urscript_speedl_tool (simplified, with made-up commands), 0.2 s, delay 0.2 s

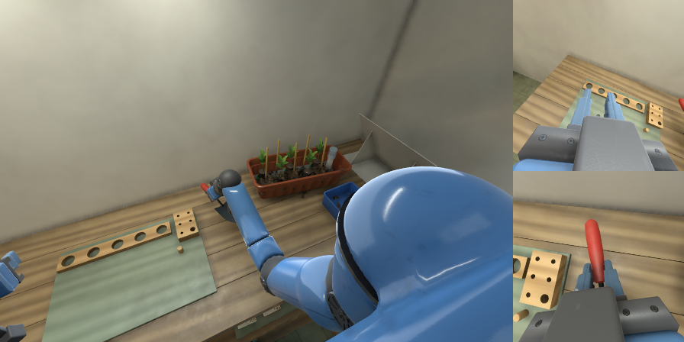R -175 703 602, -39 82 42, 74 1 68, 22. L -498 429 190, -53 53 67, 78 0 62, 26. Base. Camera 804, 0 68 73, 100 0 0

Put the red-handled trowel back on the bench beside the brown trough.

right: speedl(in_tool([-0.001, 0.104, 0.165, -0.32, 0.01, 0.45]), a=5)
right: rq_move(254)
left: speedl(in_tool([0.000, 0.000, 0.000, 0.00, 0.00, 0.00]), a=5)
left: rq_move(184)
set_base([0.000, 0.000, 0.00])
